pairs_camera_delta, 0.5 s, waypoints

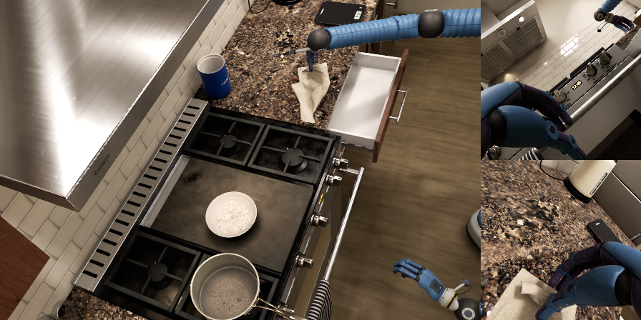R 307 -416 1957, 8 59 81, 6 -81 58, 33, tips 15 18 144, 23 66 142, 6 66 142, -11 65 137. L 569 391 1576, -52 -4 85, 56 74 38, 37, tips 15 -16 145, 23 -67 142, 6 -67 142, -11 -68 137. Camera 2310, -17 -59 -79

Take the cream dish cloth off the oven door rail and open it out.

R: position x=-6 y=+40 z=-21 rotation rx=-1.5 ry=+2.9 rz=-1.8 grip=-18 thumb thumb_x=+0 thumb_y=+10 thumb_z=+0 index index_x=+0 index_y=-10 index_z=+0 middle middle_x=+0 middle_y=-10 middle_z=+0 ring ring_x=+0 ring_y=-10 ring_z=+0 | L: position x=+0 y=+0 z=+0 rotation rx=+0.1 ry=+0.0 rz=+0.0 grip=-1 thumb thumb_x=+0 thumb_y=-1 thumb_z=+0 index index_x=+0 index_y=+1 index_z=+0 ring ring_x=+0 ring_y=+0 ring_z=+0
